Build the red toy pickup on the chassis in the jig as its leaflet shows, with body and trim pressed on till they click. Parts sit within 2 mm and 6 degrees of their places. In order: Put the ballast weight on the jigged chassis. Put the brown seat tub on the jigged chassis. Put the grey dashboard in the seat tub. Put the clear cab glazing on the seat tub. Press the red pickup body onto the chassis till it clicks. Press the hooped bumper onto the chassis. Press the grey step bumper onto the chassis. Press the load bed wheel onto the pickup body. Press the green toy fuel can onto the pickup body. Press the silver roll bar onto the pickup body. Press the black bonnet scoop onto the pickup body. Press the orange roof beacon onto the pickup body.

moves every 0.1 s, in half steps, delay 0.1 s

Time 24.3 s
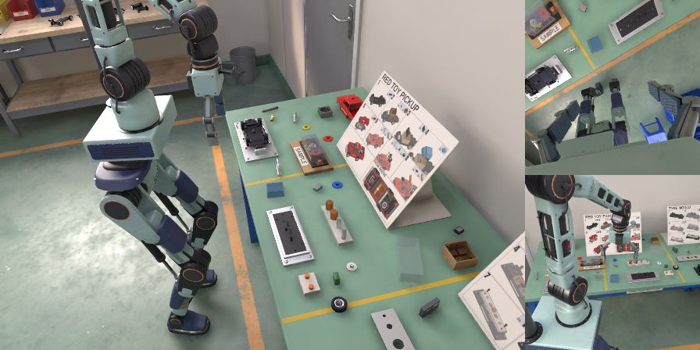C540 R460642471500600500497500400138e394530510

hold
R506502501
R517506502
R539514504500498500500
R562522506500492500487
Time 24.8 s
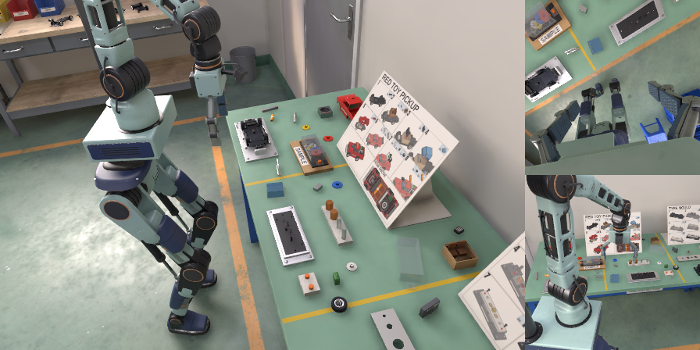C540 R464644471500600500497500400138e398530509

R584530508500482500500
R603536512500470500460
R612542514499460498460
R617544513499454498460
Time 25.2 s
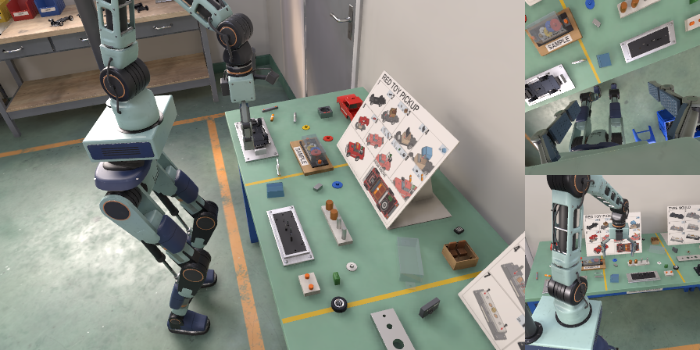C540 R482650474499600501514501401137e412533504

R617546513499452498460
R615550512499452498460
R608558512500452497460
R601568510500452497460
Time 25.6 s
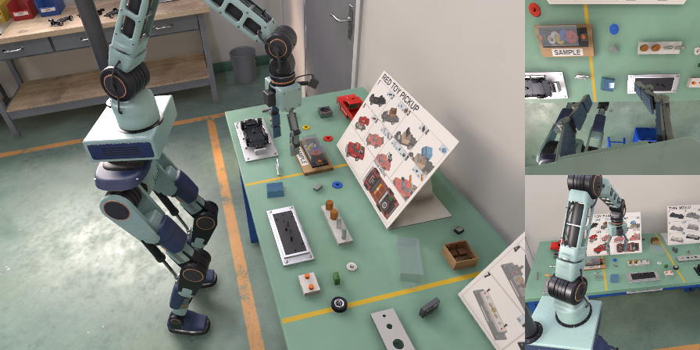C540 R508661477499600500548501412087e434543498

R589582508500458497460
R573596507500468497470
R551596505497480497500
R529588504
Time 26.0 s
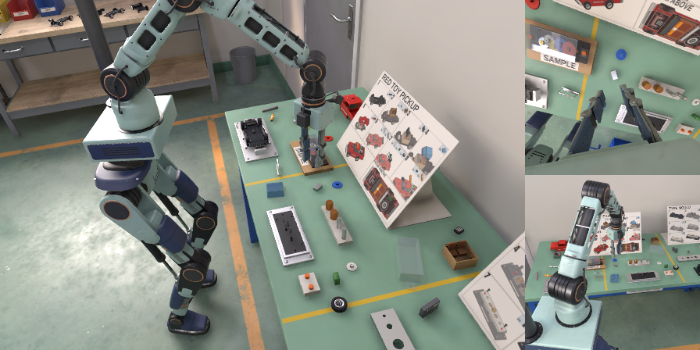C540 R525680480498600501570502429035e453558493

R513566500
R503542497500500497500
R502520499
hold
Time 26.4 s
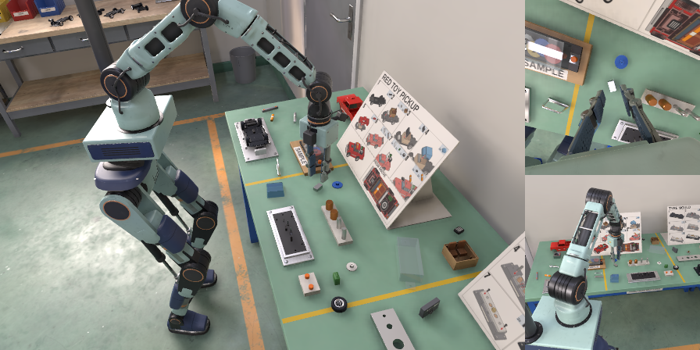C540 R528693480499600500572501430036e461568492

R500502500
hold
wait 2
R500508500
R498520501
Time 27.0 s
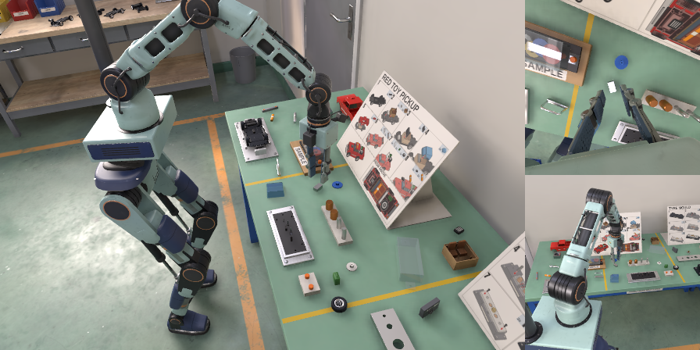C540 R528694480500600500572500430036e461568491

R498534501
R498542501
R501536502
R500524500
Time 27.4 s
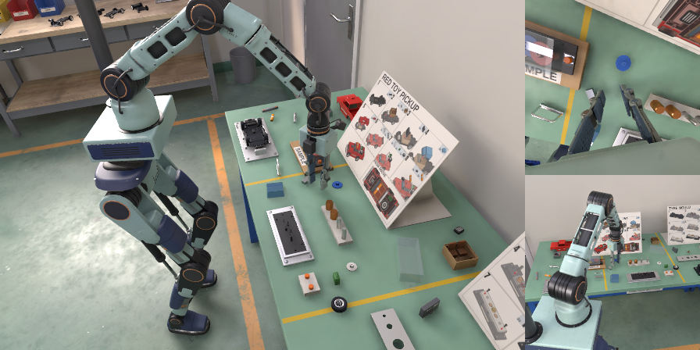C540 R528701480499600500572501430036e463572491

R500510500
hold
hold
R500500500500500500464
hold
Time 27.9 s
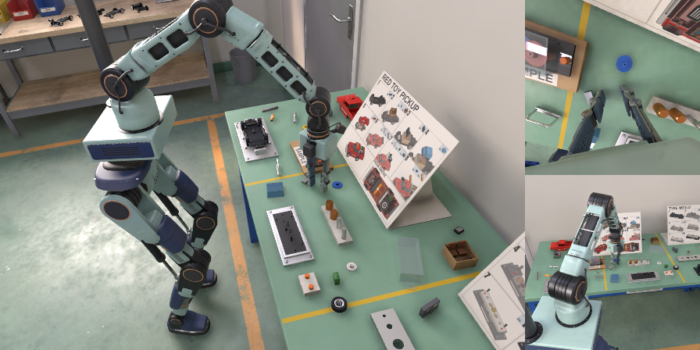C540 R528703481500600500572500430036e464574491

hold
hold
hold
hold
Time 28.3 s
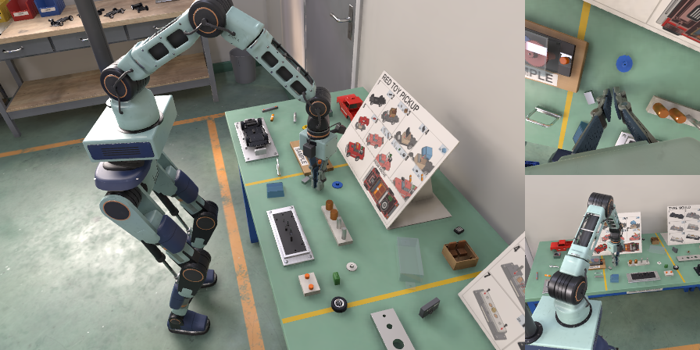C540 R528703481500600500572500430000e464574491

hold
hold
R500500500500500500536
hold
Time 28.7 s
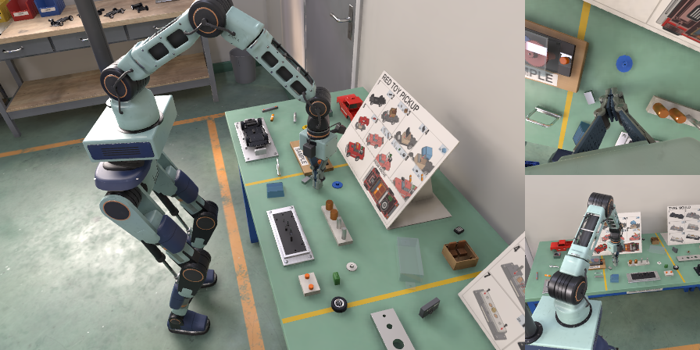C540 R528703481500600500572500430000e464574491

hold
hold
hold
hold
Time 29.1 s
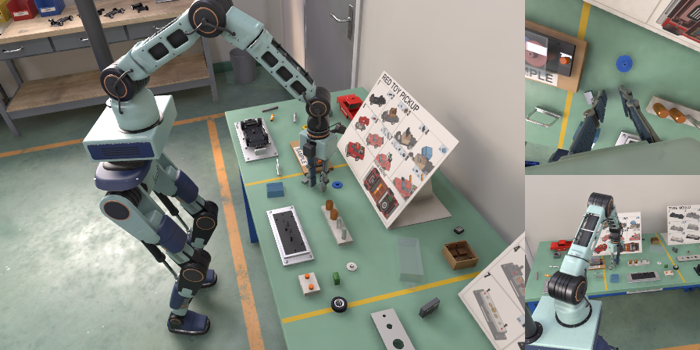C540 R528703481500600500572500430035e464574491

hold
hold
R500490500
R500478500
R500460500
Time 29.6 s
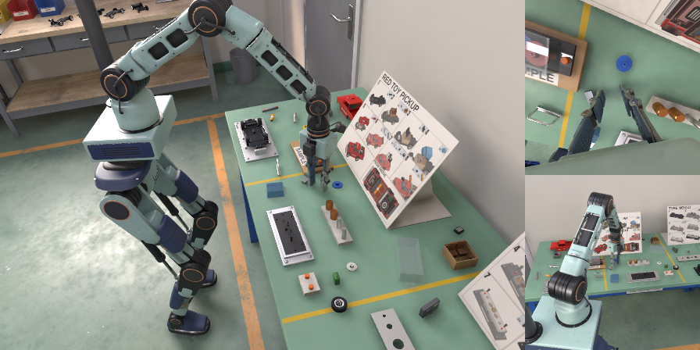C540 R528702481500600500572500430036e464573491

R500442500
R500424500
R500424500
R500476500
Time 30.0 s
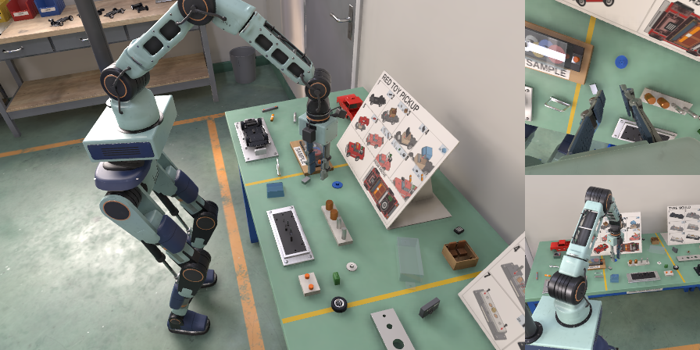C540 R528688480500600500572500430036e459566492

R500534500
R500550500
R503532500
R500512500
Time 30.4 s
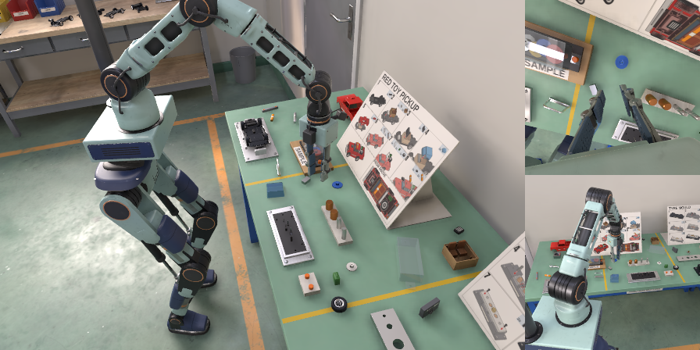C540 R528692480499600500572501430036e460567492

hold
hold
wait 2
R500492500
R498480501
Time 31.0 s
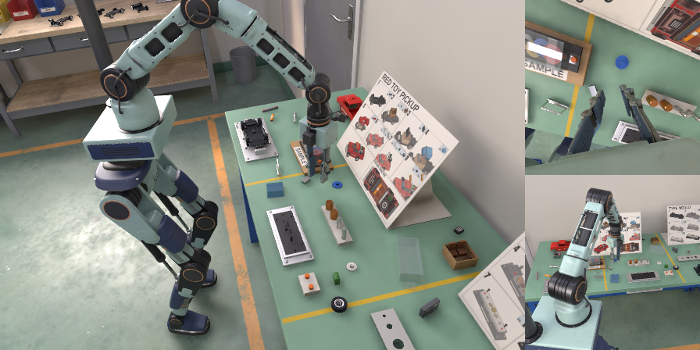C540 R528693480500600500572500430036e461568492

R495464507
R487456516
R471470534
R458494547
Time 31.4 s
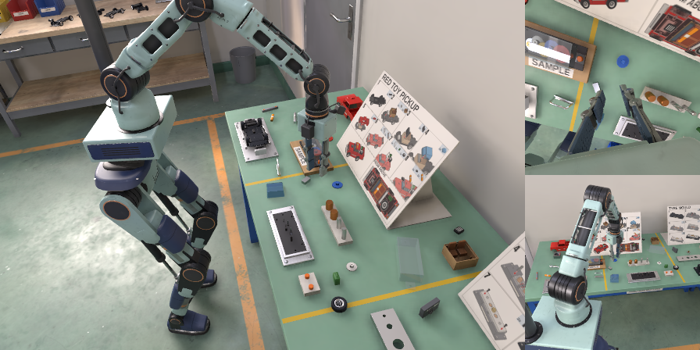C540 R527686482500600500572500430036e457563493

R466524538500500500500
R482542520
R492540506
R497526503
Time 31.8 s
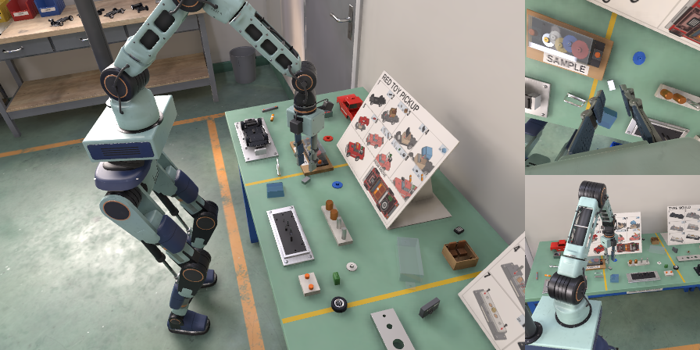C540 R520690489500600500572500430036e456560496

R500510500
hold
hold
hold
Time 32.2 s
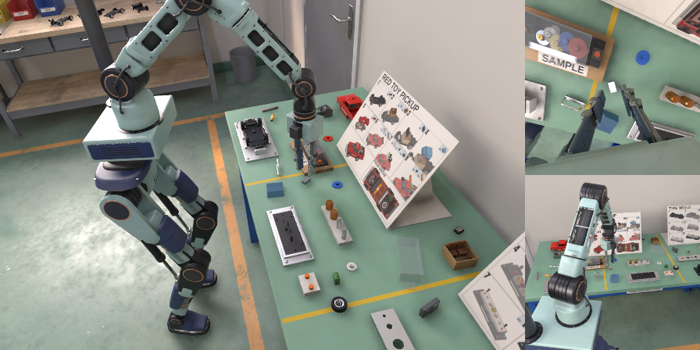C540 R519693490500600500572500430036e457562496

hold
R500510500
R501520502
R501534502
R500540500
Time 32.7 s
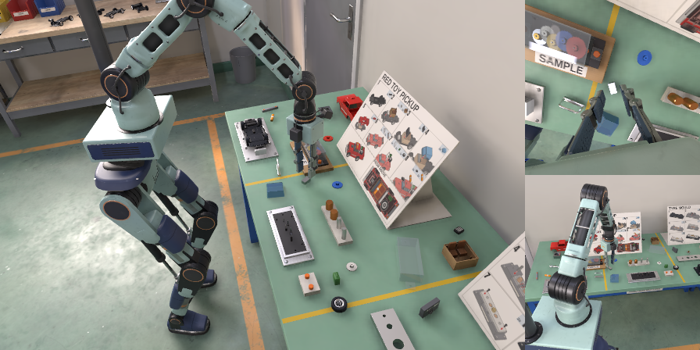C540 R520696490500600500572500430036e458563496

R500536500
R500524500
R500512500
hold
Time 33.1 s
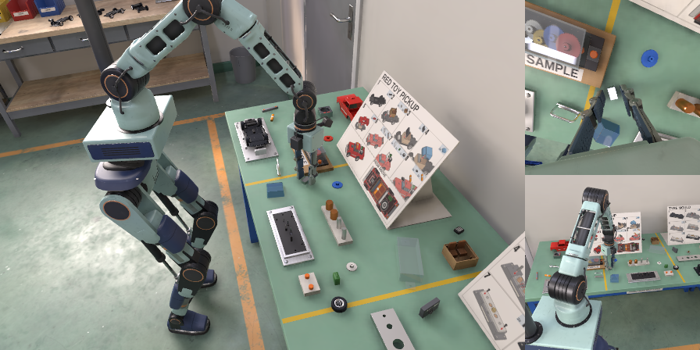C540 R520703490500600500572500430036e462567495

hold
R500500500500502500464
hold
R500500500500500500500
hold
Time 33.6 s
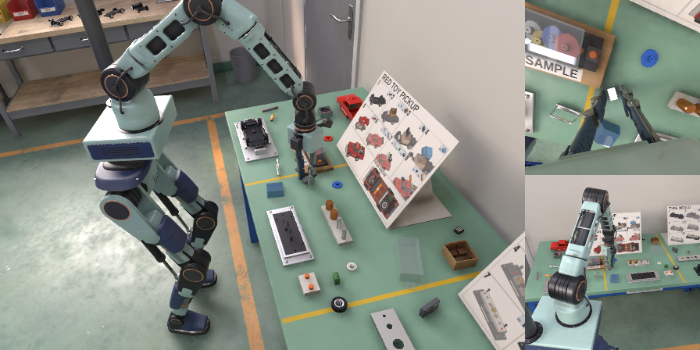C540 R520703490500600500571500430025e462568495

hold
hold
hold
hold
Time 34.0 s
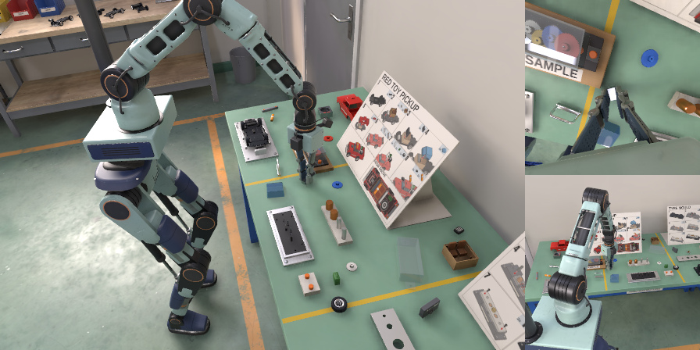C540 R520703490500600500571500430015e462568495

R500488500
R498474501
R498454501
R496436508
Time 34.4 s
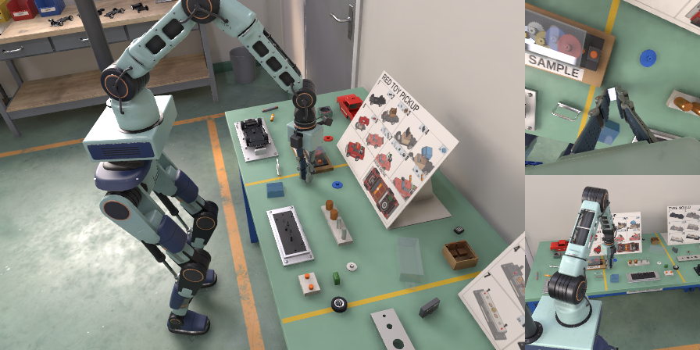C540 R519701490500600500571500430015e460566496

R482426535500502500500
R465432565500506500500
R453452588498514501500
R446472598501520502500
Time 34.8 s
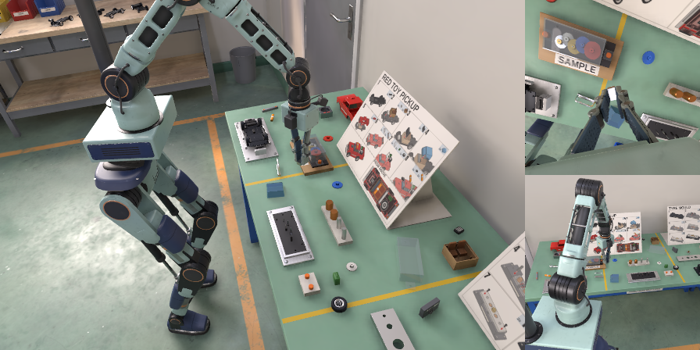C540 R514685500501600500569499427015e449552504

R444488600501522502500
R446494601501526502500
R444498602501528502500
R443500604501526502500
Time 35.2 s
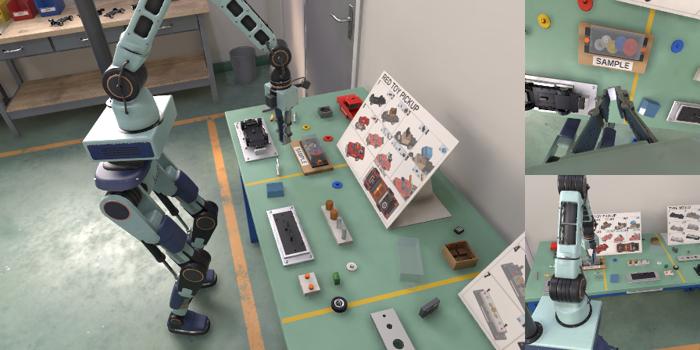C540 R501682522500600500554499416015e442546516

R443500604501526502500
R445500604502526499500
R444500602502526499500
R444500602501526502500
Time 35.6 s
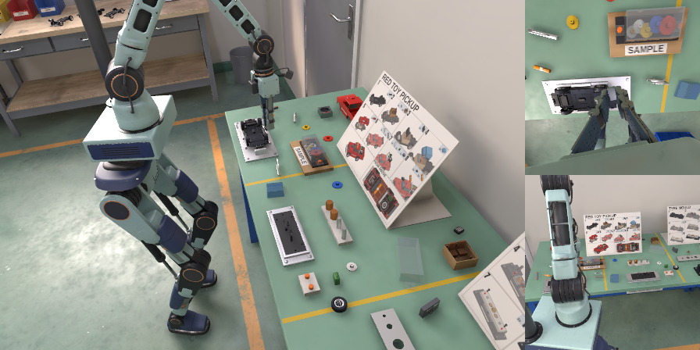C540 R489682542500600500538499408015e437544525

R444506602501522502500
R449514596501514502500
R460528574502508499500
R472540551502504499500
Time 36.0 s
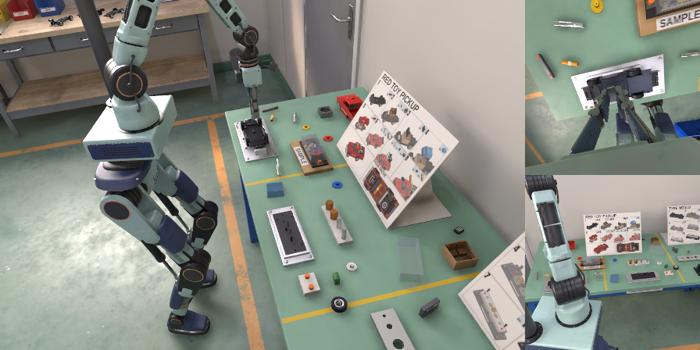C540 R476684566500600499523499403015e431544539

R486538524
R495528507
R500514500
hold
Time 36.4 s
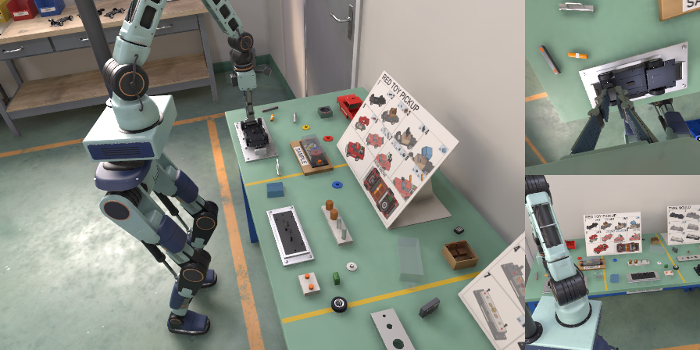C540 R473691571500600500522500402015e434547543

hold
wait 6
R500502500
R500506503
R501506507
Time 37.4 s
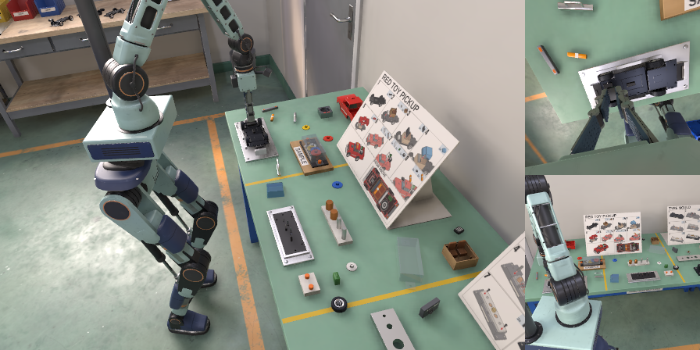C540 R473692571500600500522500402015e434547543

R499506508500502500500
R499508506
R501508504
R501508504
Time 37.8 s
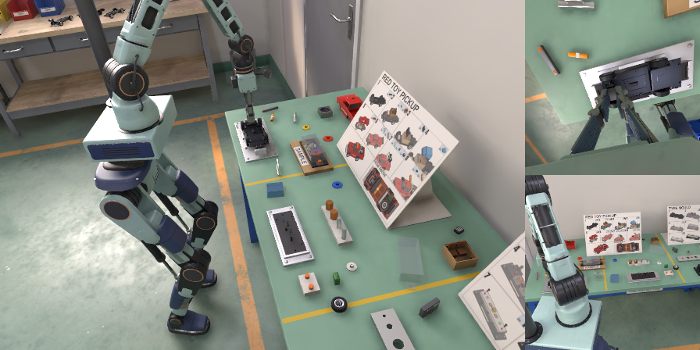C540 R473694572500600500521500402015e435549545

R500508503
R500510500
R500510500
R500508500
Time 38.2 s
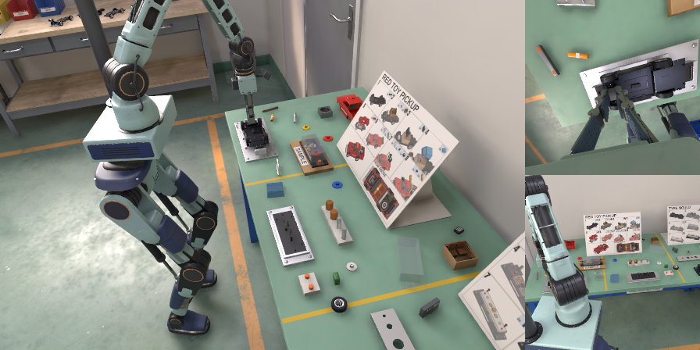C540 R473696573500600500521500402015e436550546

R500500500
hold
hold
hold
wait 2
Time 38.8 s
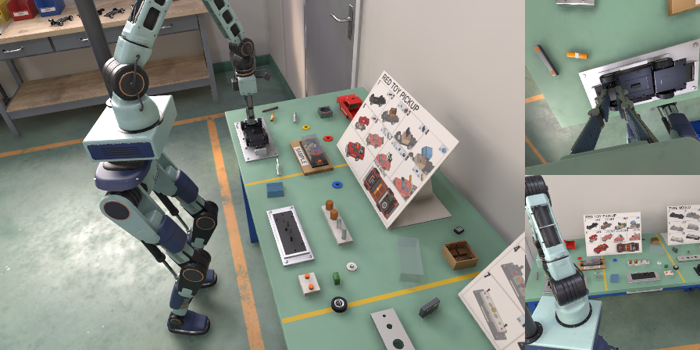C540 R473696573500600500521500402015e437550546

R500500500500500500511
hold
hold
hold
hold
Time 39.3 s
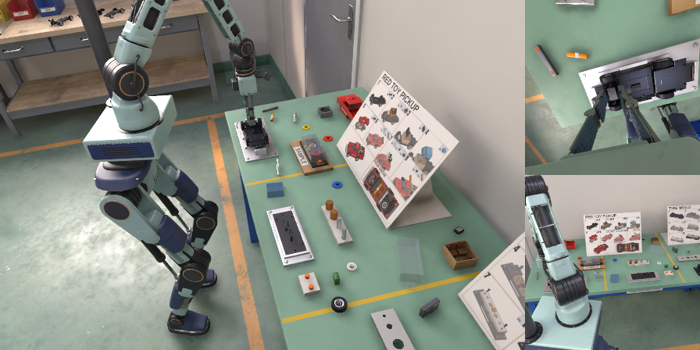C540 R473696573500600500521500402026e437550546

hold
R500488500
R500474500
R500454500
R500440500
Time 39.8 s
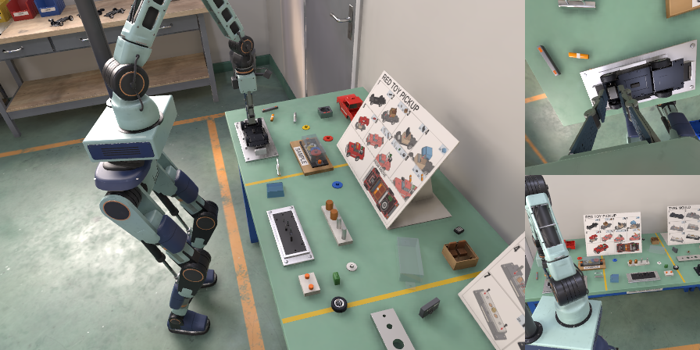C540 R473693573501600500521500402026e435549545

R500448500
R500468500
R500486500
hold
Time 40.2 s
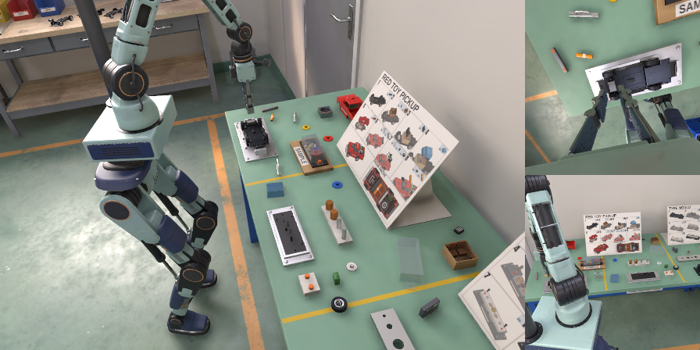C540 R473682573501600500521500402026e429543540

hold
R500500500
hold
B501498500
B502496501
B503493503
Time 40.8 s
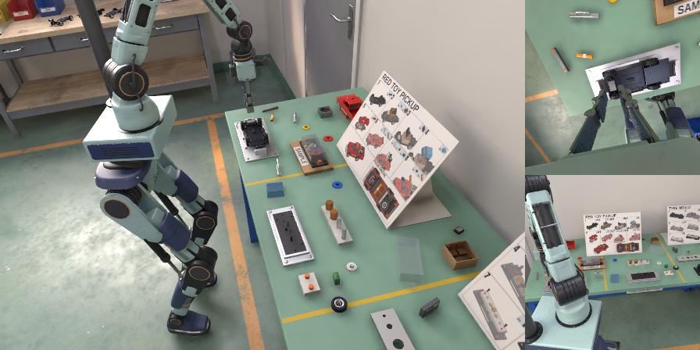C540 R473682573501600500521500402026e429543540

B505490504
B506486504
B507483505
R500500500 B509481506
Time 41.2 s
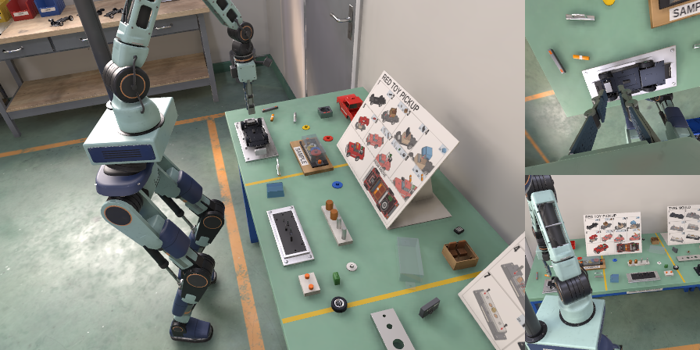C540 R474682568500600500522500402026e431543534

B510479507
B511476507
B512473508
B513471509
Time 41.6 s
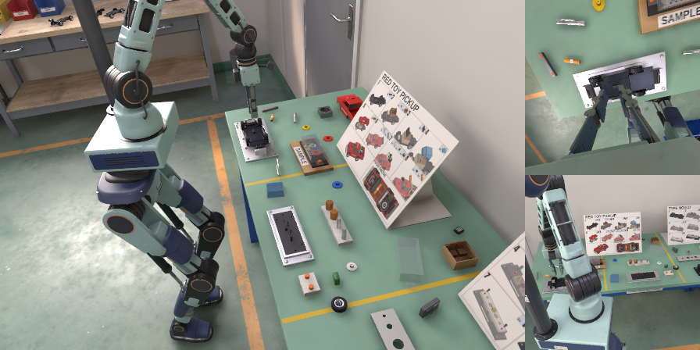C540 R477682562500600500524500403026e434543528

B514470510
B515468511
B516466511
B516464511
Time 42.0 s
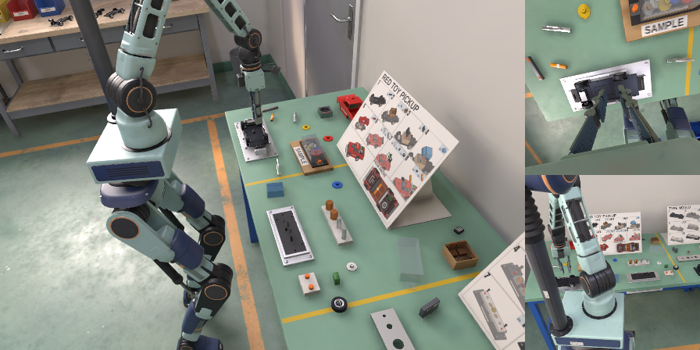C540 R481682551501600500527500404026e439543516

B517463511
B517463512
B517462512
B518462512
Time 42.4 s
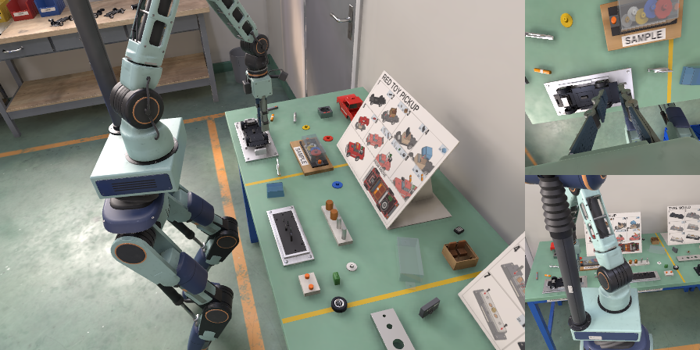C540 R487682538501600500530500405026e446543501

B518461512
B518461513
B517462512
B518462512
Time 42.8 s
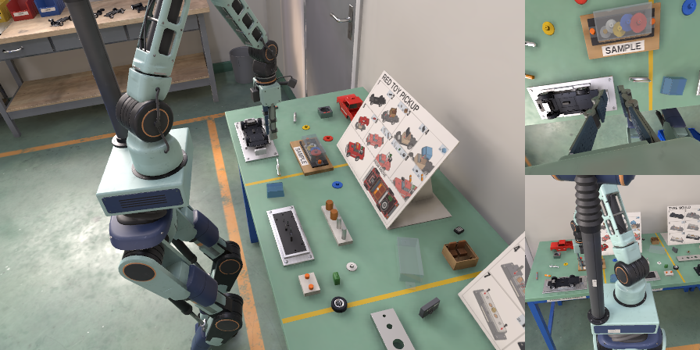C540 R493682524500600500534500406026e454543486

B518463512
B517464511
B515465511
B515467511
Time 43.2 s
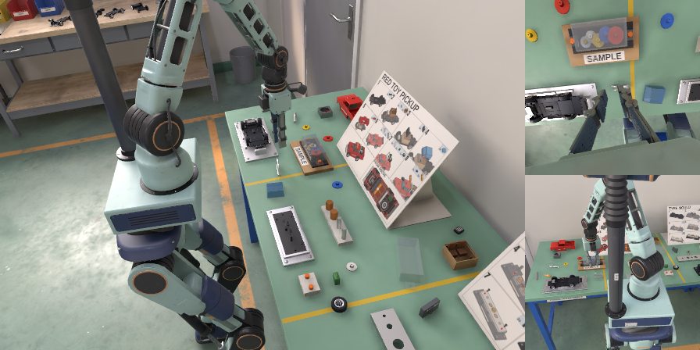C540 R500682512500600500537500407026e462543472

B515468510
B514470509
B512472509
B511474508
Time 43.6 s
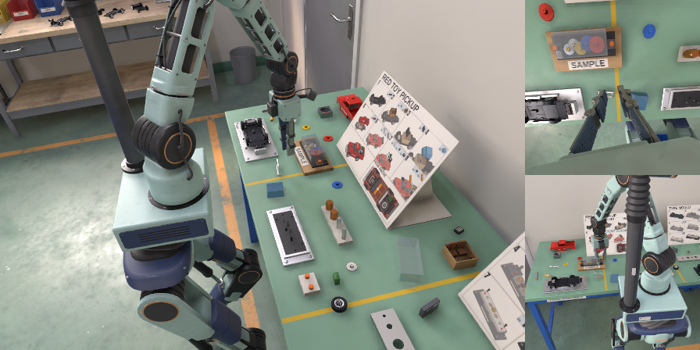C540 R506682501500600500540500408026e469543460

B511477507
B510479507
B509482506
B507484505
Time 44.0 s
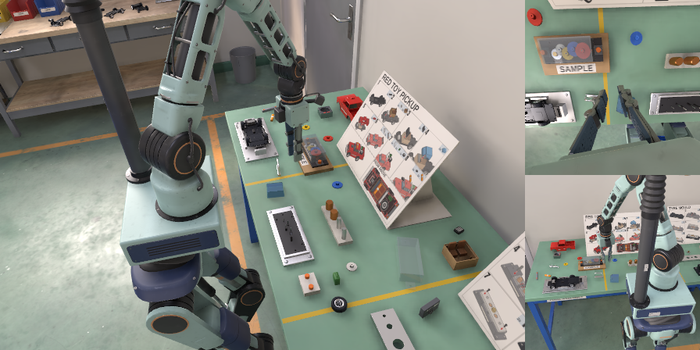C540 R511682493500600500542500409026e475543451

B506487504
B504490503
B503494502
B501497501
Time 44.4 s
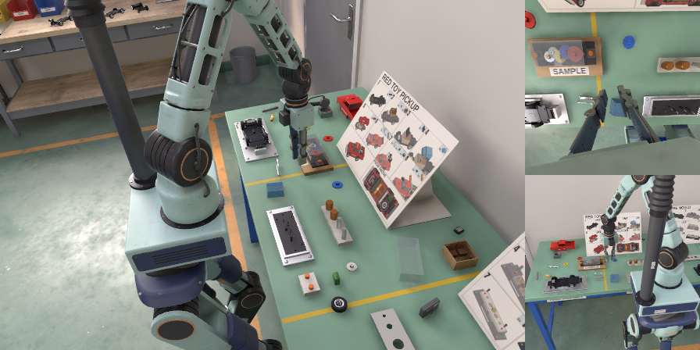C540 R513682489500600500543500410026e478543447

hold
hold
hold
hold
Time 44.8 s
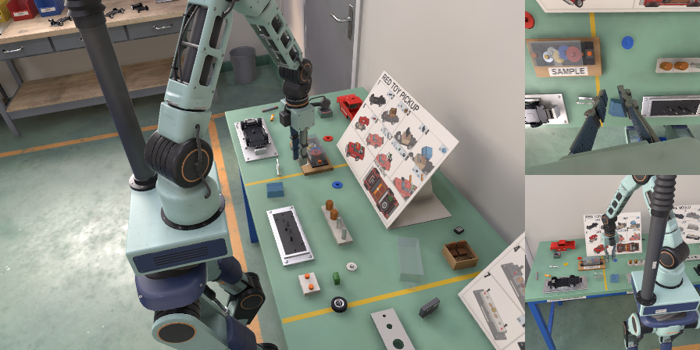C540 R514682488500600500543500410026e479543446

R504500489
R510500474500502500500
R520500452500514500500
R531500436500528500503
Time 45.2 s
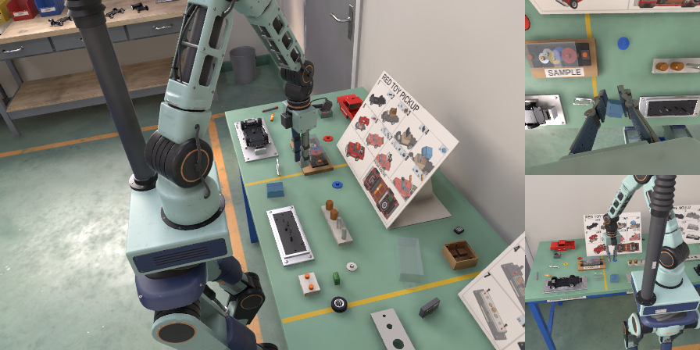C540 R515682484500600500542500409026e479543445

R537498431500544500500
R534500431500558500508
R533500437500562500500
R533500442500564500506
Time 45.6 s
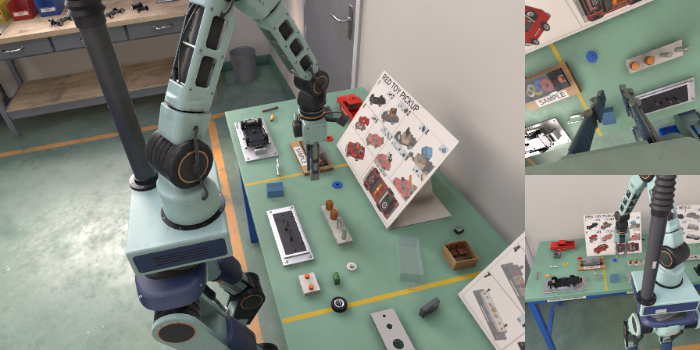C540 R523682469500600500506500400034e480541440

R535500445500564500500
R537500447499564498508
R537500447499564498500
R537500447500564500509
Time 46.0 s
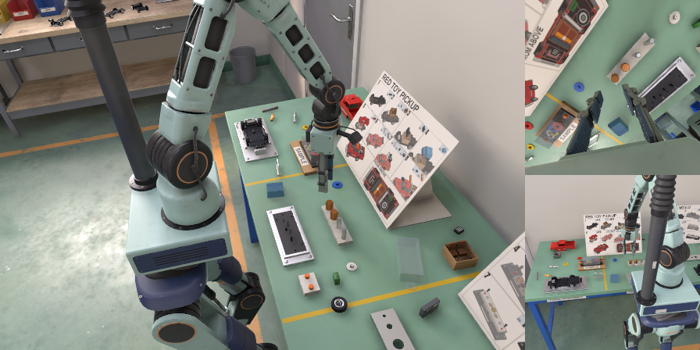C540 R532682456500600500452501412048e483542437

R538500448500564500500
R542500450500564500508
R543500452499562498500
R545500450497562500508
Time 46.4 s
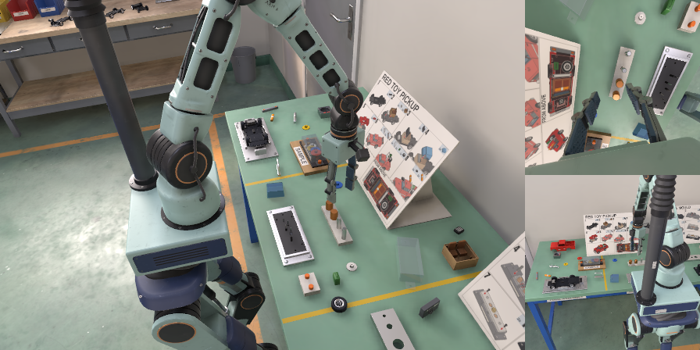C540 R541682446500600501420500441061e486543437

R557500443500562500500
R569500433500556500508
R584500426499536498500
R594500426499514498503
